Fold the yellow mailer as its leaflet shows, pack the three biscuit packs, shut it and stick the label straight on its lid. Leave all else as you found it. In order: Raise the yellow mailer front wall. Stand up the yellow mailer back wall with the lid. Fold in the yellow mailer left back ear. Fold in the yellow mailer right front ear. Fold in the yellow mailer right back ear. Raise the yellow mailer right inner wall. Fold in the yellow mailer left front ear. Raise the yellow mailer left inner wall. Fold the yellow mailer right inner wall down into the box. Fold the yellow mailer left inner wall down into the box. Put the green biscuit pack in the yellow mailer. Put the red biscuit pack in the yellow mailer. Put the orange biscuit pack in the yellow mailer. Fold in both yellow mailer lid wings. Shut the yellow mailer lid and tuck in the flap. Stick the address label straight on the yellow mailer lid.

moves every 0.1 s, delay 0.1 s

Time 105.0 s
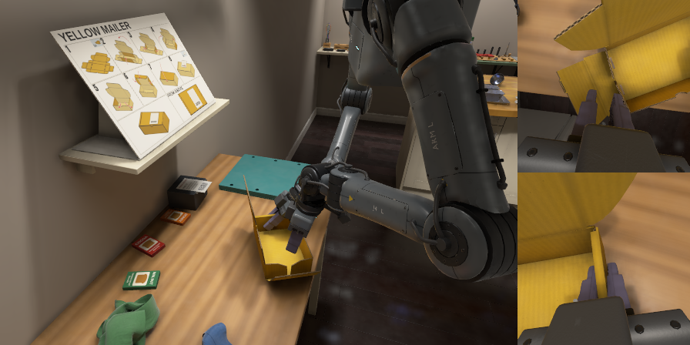C530 R506682469432573490483498599013e586591532 L522651408474597504527504596029e570568327

L502505458508471506514e514472479
L500515455505477505500e510475483
L498526458501484504500
L495540474497492503500
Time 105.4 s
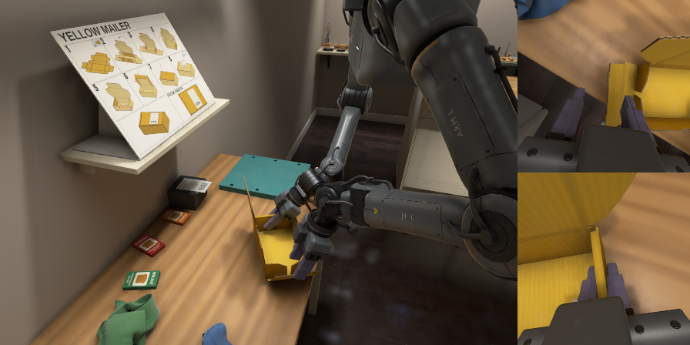C530 R506682469432573490483498599013e586591532 L522655389466594501488495599050e575558320

L493547490495498502500
L495531499
hold
L500501499499500500500
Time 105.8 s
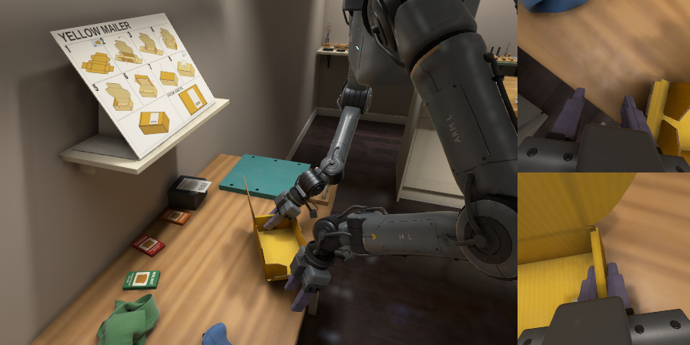C530 R506682469432573490484498599013e586591531 L520670385463593495483499599050e576566326

hold
hold
L497501521500500502500
L494501541500500504500
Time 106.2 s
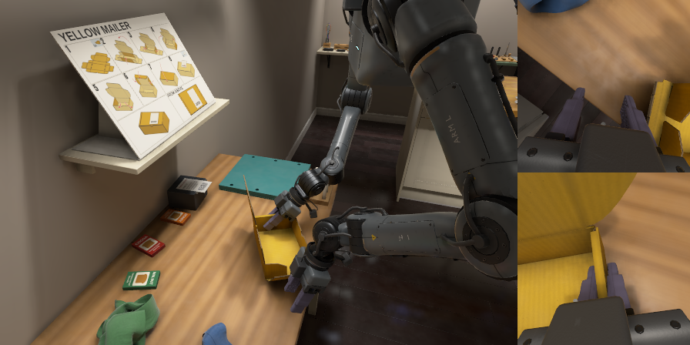C530 R506682469432573490484498599013e586591532 L520670385463593494483500599050e577568329

L494496546499500506500
L493491538499500507500e497526532
L494489532501500507500e498519525
L495488527502499507500e501512520
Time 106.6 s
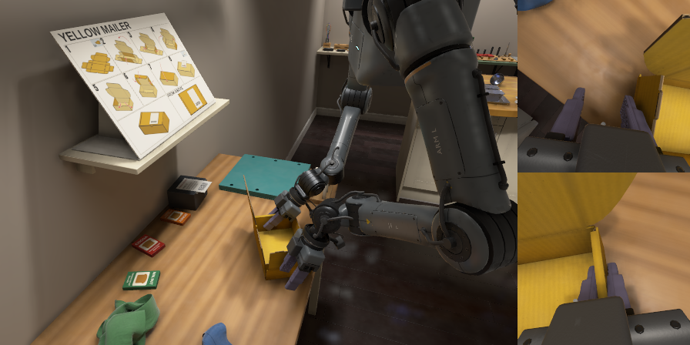C530 R506682469432573490484498599013e586591531 L518668402456590494483499599050e577578340

L497490524505499507500e503507514
L496494522507500508500e503504508
L497499521509500508500
L498505517509500508500
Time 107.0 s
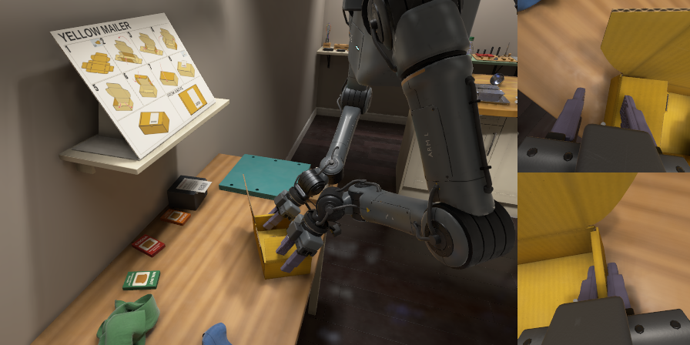C530 R506682470432573490484498599013e586591532 L515664414445583500483489598050e578582346

L499509513509499508500
L499511510508499507500
L499512507508499506500
L499513504508499506497
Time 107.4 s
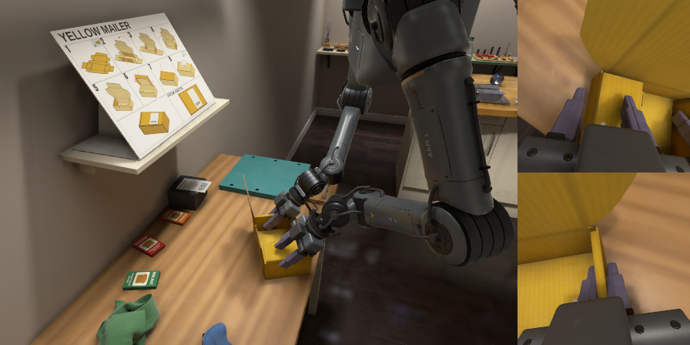C530 R506682470432573490484498599013e586591532 L514668419435576509483475595050e579583348

L500513502506498506500
L500512502504498506493
L501512500
L501512498499500501500
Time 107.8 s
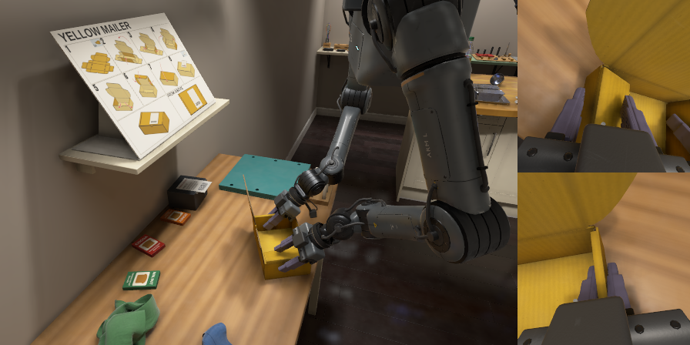C530 R506682470432573490484498599013e586591532 L514673421429569513484466592050e580584351

L501512496494500500493
L501511496488500499500
L501509497481500498495
L500506498477499498500
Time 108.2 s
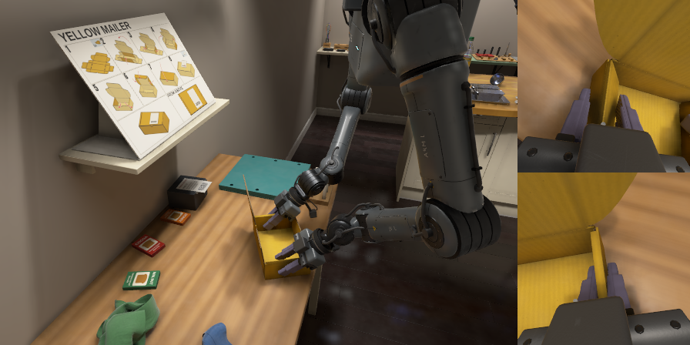C530 R506682469432573490484498599013e586591532 L514678419429570505484477596032e581587359

L501504497475499497500e496512537
L501503494477500495493
L501503494485500496500
L500502496494499499493
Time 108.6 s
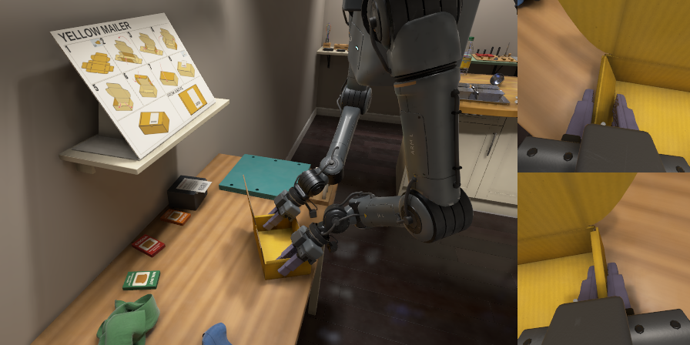C530 R506682469432573490484498599013e586591532 L515679419432571481484510598027e579591372

L500501498
L500501500499499500493
hold
hold
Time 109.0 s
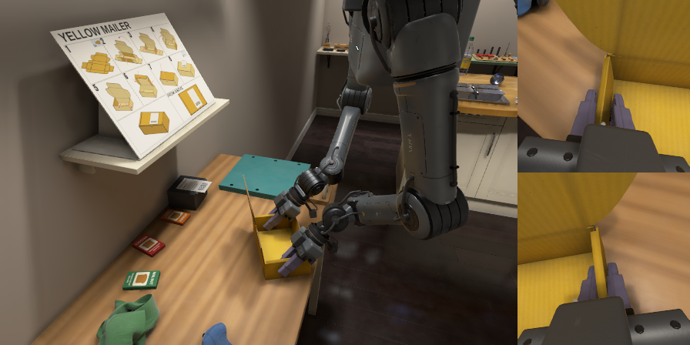C530 R506682469432573490484498599013e586591532 L515680418432571480484512598022e579591372

L499501500502499501500
L499501499506499502493
L499501499507499502500
L500500499506499502493
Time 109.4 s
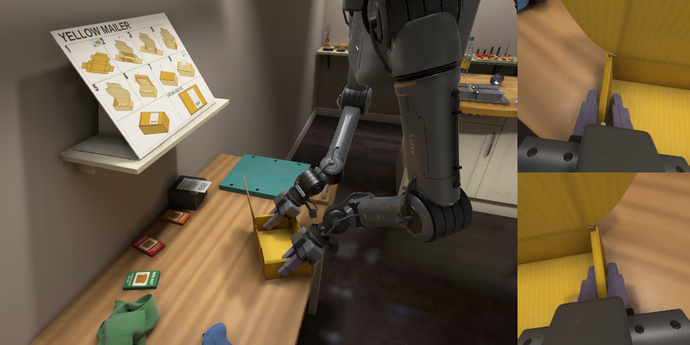C530 R506682469432573490484498599013e586591532 L515680418431571484484506599018e580590369

L500500499504499501500
L499500499501499500494
hold
L500500499499500500495
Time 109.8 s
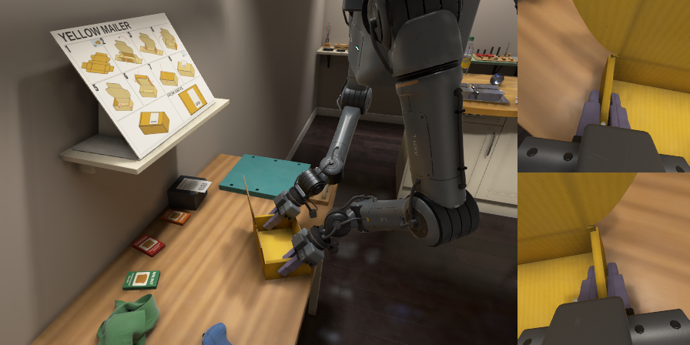C530 R506682469432573490484498599013e586591532 L515680418431571489483499599014e580590366

hold
L500500499499500500510
hold
hold
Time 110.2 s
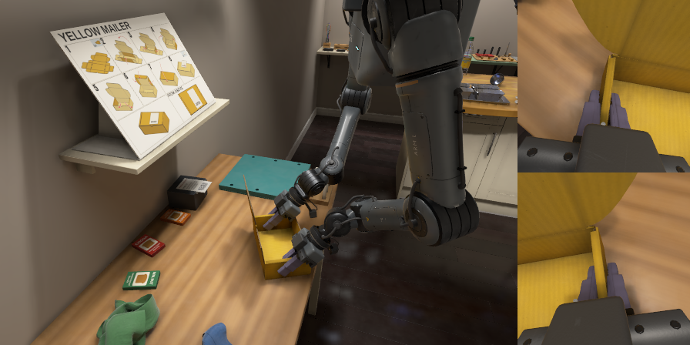C530 R506682469432573490484498599013e586591532 L515680418431571488483500599014e580590366

hold
L500500499500500500510
L500501499495500499500
L500501500488500498500
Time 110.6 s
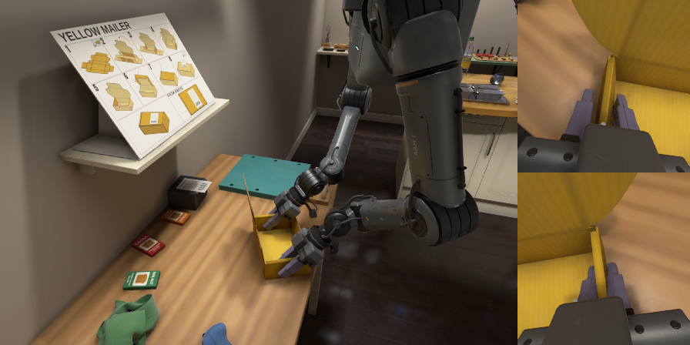C530 R506682469432573490484498599013e586591532 L515680418431571488483500599031e580590368

L500500501488500498500
L500500501494500499469
L500500499
hold
